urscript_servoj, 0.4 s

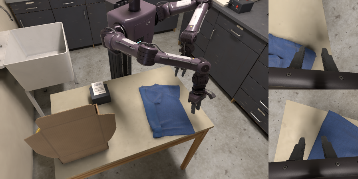R joints 99 5 -114 57 -73 5 148, 648 -86 891, 23 -14 -96, -10 -99 12, 37. L joints 116 30 -121 117 -61 14 -51, 406 93 896, -3 -7 -100, 71 70 -7, 38. Torso joints 683. Base. Camera 829 -788 1759, -47 48 -74, 71 70 0
servoj([1.7353, 0.0923, -1.9900, 0.9866, -1.2816, 0.0834, 2.5747]) # right
rq_move(169) # right
servoj([2.0281, 0.5280, -2.1097, 2.0408, -1.0646, 0.2520, -0.8920]) # left
rq_move(167) # left
set_torso([0.683])
set_base([0.000, 0.000, 0.0000])

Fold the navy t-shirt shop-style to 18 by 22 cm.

servoj([1.6820, 0.0874, -2.0138, 0.8264, -1.2807, 0.1239, 2.6863]) # right
rq_move(159) # right
servoj([1.9849, 0.4327, -2.1416, 1.9228, -1.0373, 0.2674, -1.0379]) # left
rq_move(160) # left
set_torso([0.680])
set_base([0.000, 0.000, -0.0001])
